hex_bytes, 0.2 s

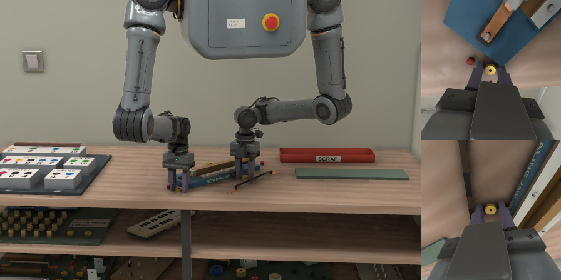R 116 698 2055, 0 100 0, -90 0 44, 36. L -109 699 1932, 0 100 0, 92 0 -39, 36. Base. Camera 713, 0 27 96, 100 1 0

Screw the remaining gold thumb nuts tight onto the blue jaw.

801806801800800800FFF7FE800805800800800FFF800800800
